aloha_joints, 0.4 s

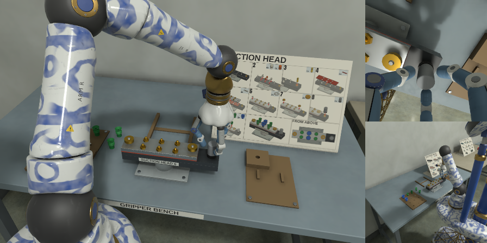R joints -1 30 -57 108 29 58 38, 368 -291 964, 0 0 -100, -28 -96 0, 37, tips 0 -27 147, 23 13 147, -23 14 146. Torso joints 517. Base. Camera -243 -196 1494, 81 -1 -59, 0 -100 1
[-0.024, 0.518, -0.996, 1.892, 0.511, 1.011, 0.662, 0.26, 0.000, -0.027, 0.147, 0.023, 0.013, 0.147, -0.023, 0.014, 0.146, 0.517, 0.000, 0.000, 0.000]

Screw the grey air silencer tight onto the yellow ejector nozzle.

[0.119, 0.435, -0.791, 1.895, 0.373, 0.961, -0.122, 0.27, 0.000, -0.027, 0.147, 0.023, 0.013, 0.146, -0.024, 0.013, 0.147, 0.517, 0.000, 0.000, 0.000]
